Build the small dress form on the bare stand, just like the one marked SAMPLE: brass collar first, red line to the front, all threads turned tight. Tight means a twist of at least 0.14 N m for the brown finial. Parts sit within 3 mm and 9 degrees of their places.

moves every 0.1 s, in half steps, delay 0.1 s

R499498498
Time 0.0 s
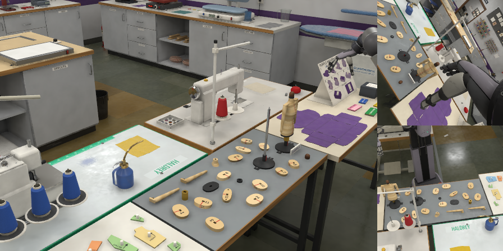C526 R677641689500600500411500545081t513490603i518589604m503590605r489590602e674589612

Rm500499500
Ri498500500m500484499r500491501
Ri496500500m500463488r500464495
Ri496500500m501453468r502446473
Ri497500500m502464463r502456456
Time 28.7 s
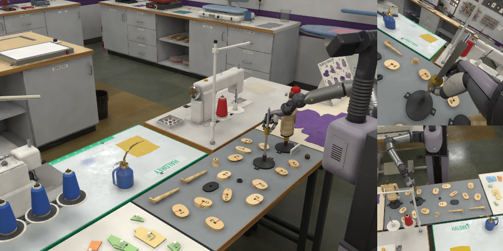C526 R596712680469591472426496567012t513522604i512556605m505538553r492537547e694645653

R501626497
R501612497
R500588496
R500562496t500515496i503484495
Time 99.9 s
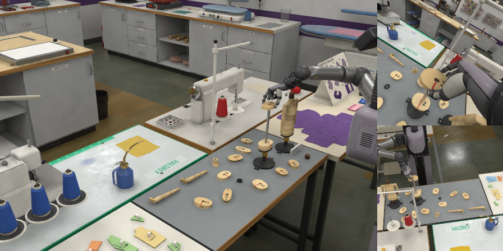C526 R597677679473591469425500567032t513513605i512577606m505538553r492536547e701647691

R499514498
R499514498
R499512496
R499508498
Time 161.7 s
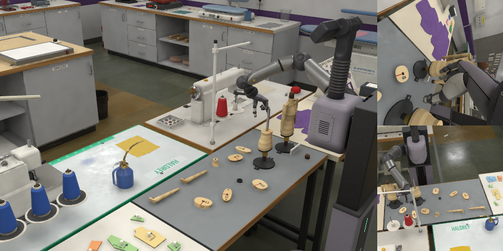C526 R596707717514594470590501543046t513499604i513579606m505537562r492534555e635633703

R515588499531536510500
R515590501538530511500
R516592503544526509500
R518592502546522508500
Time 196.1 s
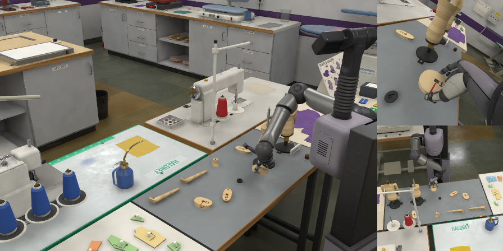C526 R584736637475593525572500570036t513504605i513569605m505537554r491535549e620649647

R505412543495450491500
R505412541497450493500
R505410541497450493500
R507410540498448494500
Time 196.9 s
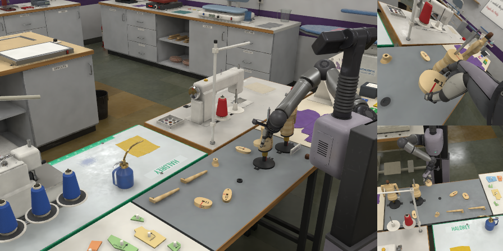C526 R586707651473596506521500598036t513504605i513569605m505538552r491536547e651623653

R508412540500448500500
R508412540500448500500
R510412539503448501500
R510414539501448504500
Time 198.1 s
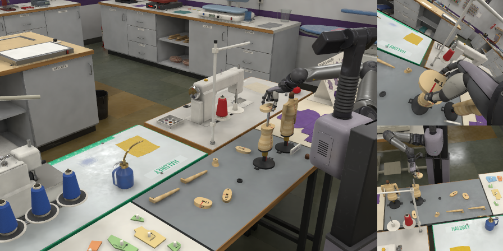C526 R592675670472594481445500584036t513504605i513569605m505538552r491536547e693629652

R522500547493464511500
R516506537497472510500
R511510524498482505500
R505510513499488503500
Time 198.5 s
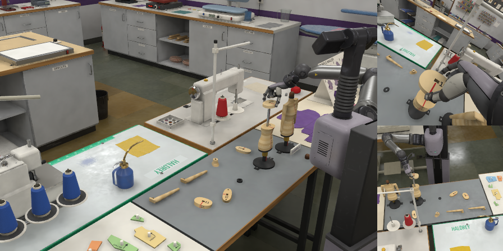C526 R596674678471591471429500570036t513504605i513569605m505538552r491536547e698637654

R502510506
hold
R500504500
hold
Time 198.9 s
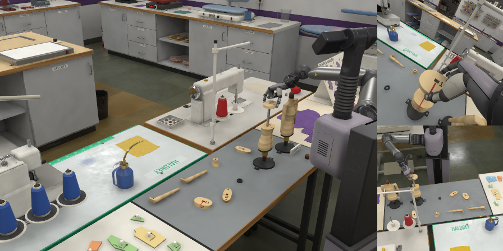C526 R597676680472591469425499566036t513504605i513569605m505538552r491536547e698639654

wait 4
R499498496
hold
hold
hold
R497500497499500498500
R494504496500500494500
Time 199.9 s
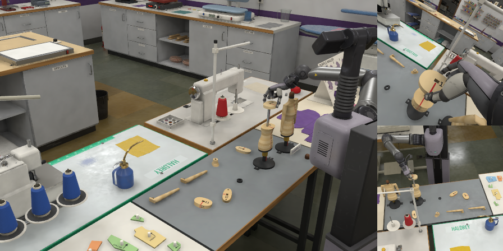C526 R597676680472591469425500566036t513504605i513569605m505538552r491536547e698639654

R492508496501500491500
R493512498501500491500
R495514498
R499516498
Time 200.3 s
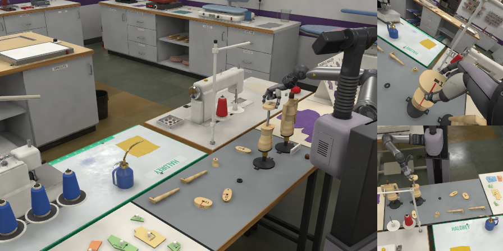C526 R596678680476592469425503566036t513504605i513569605m505538552r491536547e696638655

R499514498
R499514498
R499512498
hold
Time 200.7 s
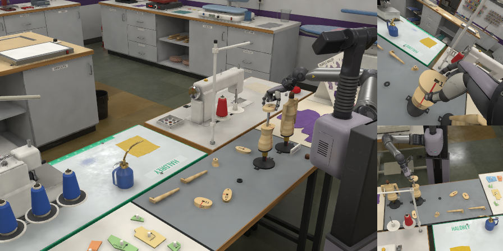C526 R596680680476592469425503566036t513504605i513569605m505538552r491536547e696638655

hold
hold
hold
R499518496
R499538496
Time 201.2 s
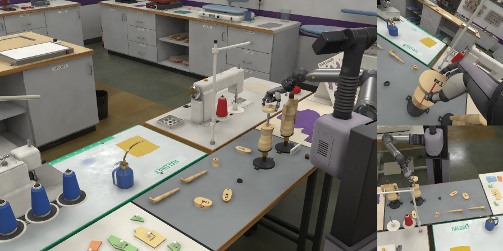C526 R596681680476592469425503566036t513504605i513569605m505538552r491536547e696638655

R499564498
R499580498
R499582498
R499576496
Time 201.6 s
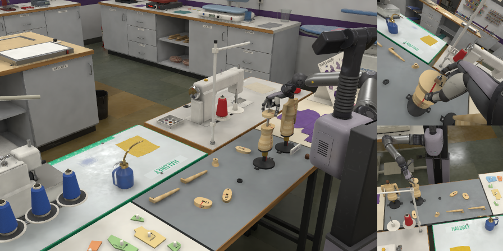C526 R596689680476592469425503566036t512504605i513569605m505538552r491536547e696640656

R499560496
R499544498t501518499i501483498
R499528498t500506500i500494500
R497516499t500499500i500501500
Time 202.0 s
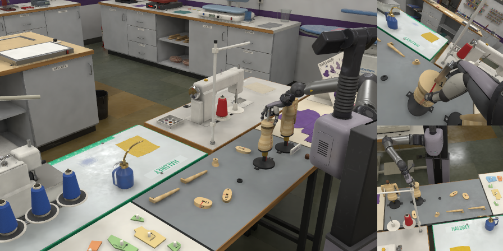C526 R596700680476592469425503566037t512504605i513569605m505538552r491536547e695643657

Rt500498500i500502500
R499502498t500497500i500503500
Rt500496500i500504500
Rt500492500i500510500m500499504r500499504
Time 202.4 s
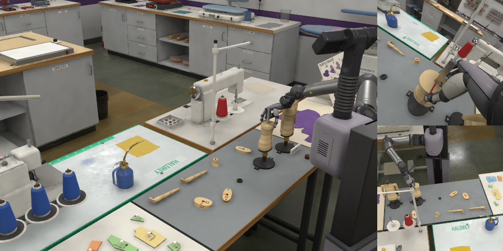C526 R596702680476592469425503566042t512501605i512573605m505538552r491536547e695644658

Rt500496500m500498506
Rt500499500m500499507r500499504
Rm500500505r500499505
Rm500500504
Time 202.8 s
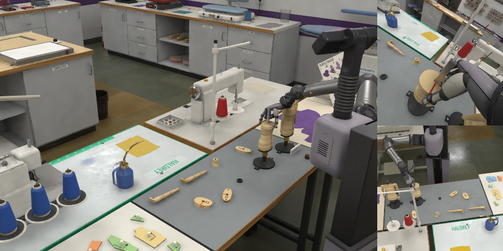C526 R596702680476592469425503566050t512496605i512582605m505536558r491535551e695644657

R501496497t501495499i501505499r500500503
R513484500500502500500t501493498i501507498r500500502
R528468500500506500500
R553460489502512499500t500496499i500503499
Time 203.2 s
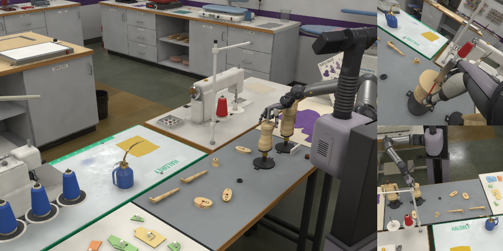C526 R597701680476592469426503567057t513492604i513587604m505536562r491534555e697644657

R570458471502516499500
R569468451502518499500
R555478435502516499500
R523492419502512499500
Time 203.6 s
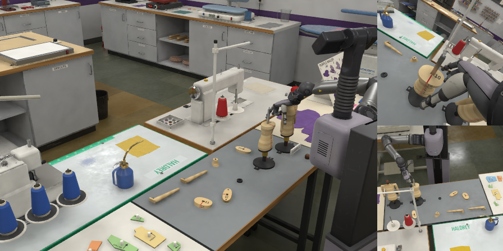C526 R607695676473592472431502573061t513489603i513589603m505536562r491534556e708647650

R493504407
R458518400502502499500
R433532401502498499500
R418550411501496502500e408466550
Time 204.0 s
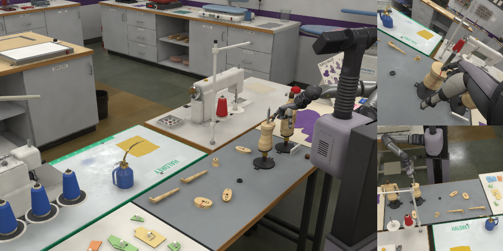C526 R606696662473593474435501576061t513489603i513589603m505536562r491534556e707645651

R408564421e387478557
R407578434e374500558
R407586441498500505500e368520554
R412588448498502505500e374540545
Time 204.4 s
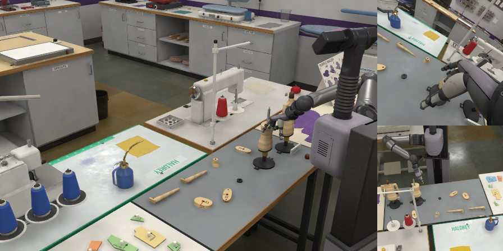C526 R594704651473593475433501575061t513489603i513589603m505536562r491534556e693642658

R418582452498504505500e380552534
R433568457
R447552462500504504500
R468532471
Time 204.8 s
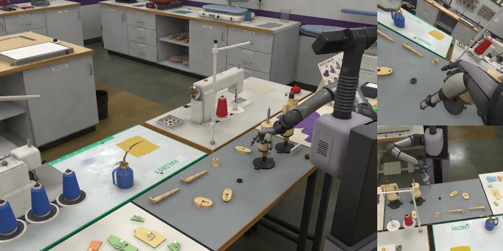C526 R581717644471592474434501575061t513489603i513589603m505536562r491534556e674648664

hold
hold
hold
hold
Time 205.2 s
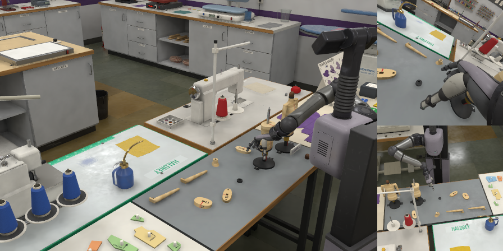C526 R577721641469592474435500576061t513489603i513589603m505536562r491534556e668652665

hold
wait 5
B504503507
B511510522
B520520539
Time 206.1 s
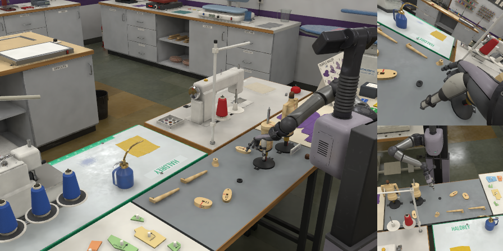C526 R576721640469591474434499575061t513489603i513589603m505536562r491534556e667652665

R489502500499500498500 B527527553
R489502500 B531531560
B531531560
B526526552
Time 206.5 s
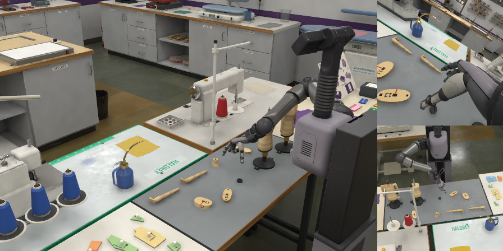C526 R542722630475592468422500562061t513489603i513589603m505536562r491534556e627652671

B518518537
B509509519
hold
hold
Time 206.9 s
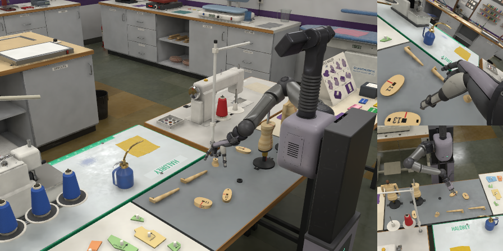C526 R531721624477592467417500556061t513489603i513589603m505536562r491534556e613652671

hold
hold
hold
hold
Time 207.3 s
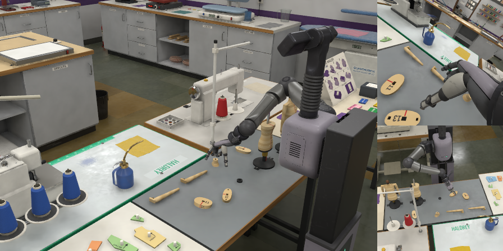C526 R531721624477592467418500557061t513489603i513589603m505536562r491534556e613652671

hold
hold
hold
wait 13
R490514478500498500500
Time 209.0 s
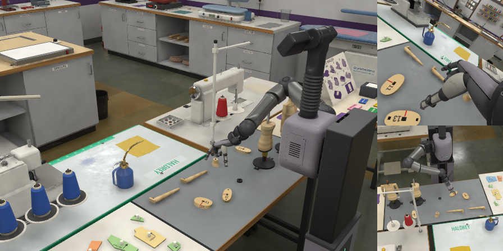C526 R531721624477592467418500557061t513489603i513589603m505536562r491534556e613652671

R478530457502494499500
R463552430502490499500
R452568413502488499500
R448578400500486500500
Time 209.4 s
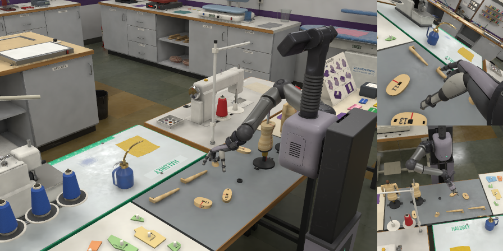C526 R528727618479592467416500554061t513489603i513589603m505536562r491534556e607654670

R448582396498486501500e402578445
R453574404497488503500e423578448
R463566418495490504500
R476552443
